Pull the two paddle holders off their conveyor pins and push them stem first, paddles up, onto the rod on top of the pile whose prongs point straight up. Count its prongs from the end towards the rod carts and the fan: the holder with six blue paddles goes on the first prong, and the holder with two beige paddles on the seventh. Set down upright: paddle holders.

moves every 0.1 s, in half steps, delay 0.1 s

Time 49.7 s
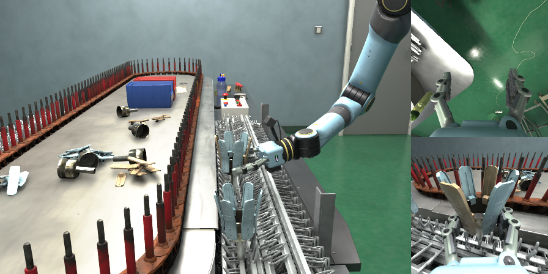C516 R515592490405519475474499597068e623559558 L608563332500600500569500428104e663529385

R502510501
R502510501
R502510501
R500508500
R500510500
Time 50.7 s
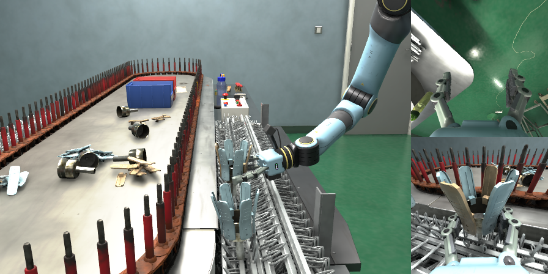C516 R515597490405519475474499597068e623560556 L608563332500600500569500428104e663529385

R502510501
R500510500
R500510500
R500510500
R500510500
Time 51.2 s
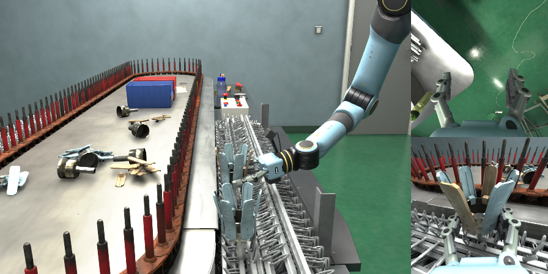C516 R515600490405519475474499597068e624561555 L608563332500600500569500428104e663529385

R500508500
R500508500
R500510500
R500512500
R500500500
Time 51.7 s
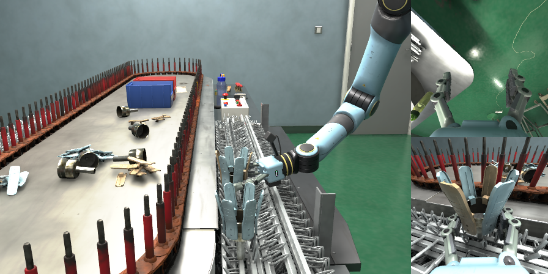C516 R515602490405519475475498597068e624562553 L608563333499600500569500428104e663529385

hold
hold
R500500500
hold
hold
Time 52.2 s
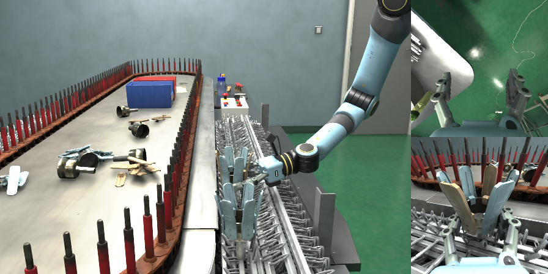C516 R515602490405519475475499597068e624562554 L608563332500600500569500428104e663529385

hold
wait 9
R500500500500500500526
hold
hold
hold
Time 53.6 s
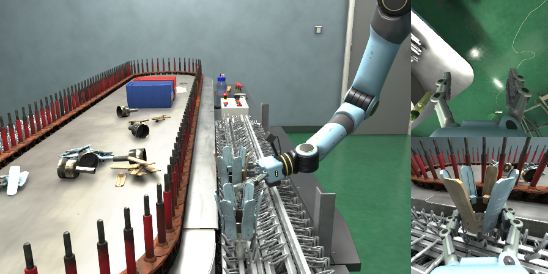C516 R515602490405519475475499597082e624562554 L608563332500600500569500428104e663529385

hold
hold
R506498502
R521492507
R543484511
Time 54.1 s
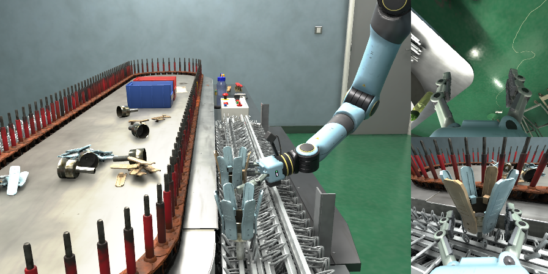C516 R516602490405519475475499597096e624561554 L608563332500600500569500428104e663529385

R562472517
R569458519
R567442519
R558430516
R546426512
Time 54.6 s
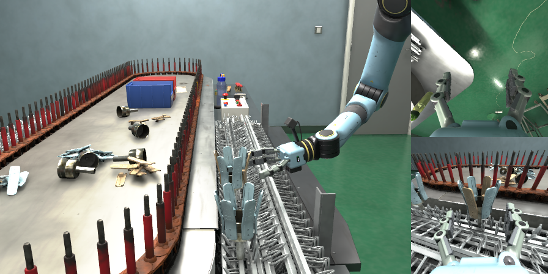C516 R531591494405520475475499597096e635557563 L608563332500600500569500428104e663529385

R537430509
R527442506
R518460503
R508478502
hold
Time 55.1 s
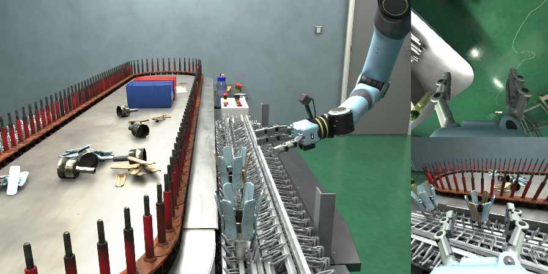C516 R539577496405520475474499597096e640551573 L608563332500600500569500428104e663529385

hold
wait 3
R500502500
hold
hold
hold
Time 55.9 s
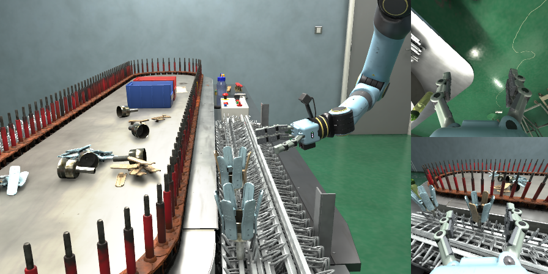C516 R539577496405519475475499597096e640551573 L608563332500600500569500428104e663529385

hold
hold
hold
hold
hold
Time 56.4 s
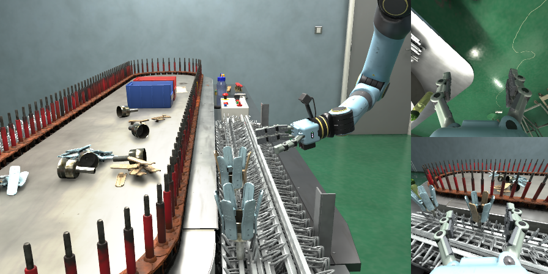C516 R539577496405519475475499597096e640551573 L608563332500600500569500428104e663529385

hold
hold
hold
hold
hold
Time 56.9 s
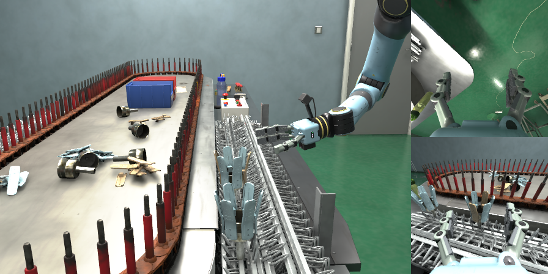C516 R539577496405519475475499597096e640551573 L608563332500600500569500428104e663529385

done
